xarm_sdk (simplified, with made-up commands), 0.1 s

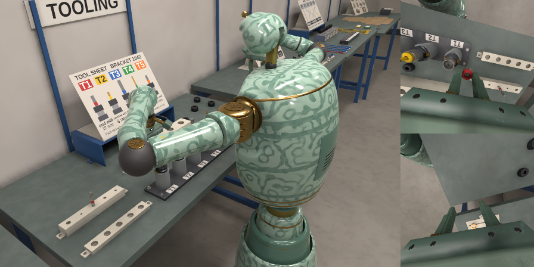R 371 -459 1068, 1 0 -100, 100 -4 1, 54. L 370 326 1000, 1 0 -100, 0 100 0, 24. Base. Camera -358 976 1602, 53 -69 -48, -80 -59 -4
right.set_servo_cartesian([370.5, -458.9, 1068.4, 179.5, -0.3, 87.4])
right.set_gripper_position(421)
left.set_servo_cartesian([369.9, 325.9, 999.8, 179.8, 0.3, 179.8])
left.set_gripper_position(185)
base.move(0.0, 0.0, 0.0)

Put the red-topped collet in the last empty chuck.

right.set_servo_cartesian([370.5, -459.0, 1068.5, 179.6, -0.3, 87.4])
left.set_servo_cartesian([374.2, 287.6, 1008.7, 180.1, 0.3, 179.7])
left.set_gripper_position(0)
